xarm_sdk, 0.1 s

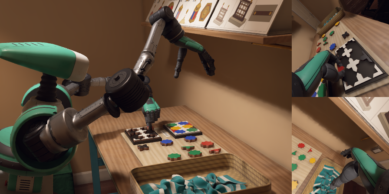R 585 -76 388, 0 0 -100, 100 0 0, 96, tips 15 -12 123, 21 106 124, 4 106 125, -13 107 122, -28 104 102. L 533 462 50, 1 -1 -100, -8 100 -1, 3, tips 15 -35 123, 16 -61 125, 7 -45 62, -10 -43 56, -22 -42 51. Base. Camera 148 -1398 636, 19 95 -23, 98 -21 -6
right.set_servo_cartesian([584.9, -76.1, 387.6, -179.9, 0.0, 90.0])
right.set_gripper_position(850)
right.move_thumb(14.9, -12.0, 123.1)
right.move_index(21.1, 105.6, 124.2)
right.move_middle(3.9, 106.3, 125.3)
right.move_ring(-12.6, 106.7, 121.6)
right.move_little(-28.2, 104.4, 102.2)
left.set_servo_cartesian([533.2, 461.9, 49.6, -179.5, 0.4, -175.4])
left.set_gripper_position(31)
left.move_thumb(15.5, -34.7, 123.5)
left.move_index(16.2, -61.1, 124.9)
left.move_middle(6.9, -45.2, 62.3)
left.move_ring(-10.1, -43.4, 55.6)
left.move_little(-21.9, -41.7, 51.0)
base.move(0.0, 0.0, 0.0)

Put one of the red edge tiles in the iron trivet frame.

right.set_servo_cartesian([585.0, -76.2, 387.6, -179.9, 0.0, 90.0])
left.set_servo_cartesian([533.6, 461.8, 43.2, -179.5, 0.3, -175.0])
left.set_gripper_position(0)
left.move_thumb(16.2, -44.4, 120.5)
left.move_index(17.5, -51.2, 121.8)
left.move_middle(6.9, -45.2, 62.2)
left.move_ring(-10.3, -43.7, 55.4)
left.move_little(-21.3, -41.1, 51.8)
base.move(0.2, 0.0, 0.0)
